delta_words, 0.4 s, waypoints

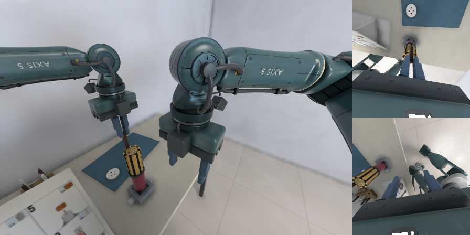R 23 226 174, -1 100 0, 80 1 -60, 64. L -170 225 304, 0 100 0, 60 0 80, 10. Base. Head -9 29. Camera 530, 0 49 87, 100 0 0

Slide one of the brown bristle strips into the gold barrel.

R right 0 L down 51 tipaway 0 open 10 B500500500
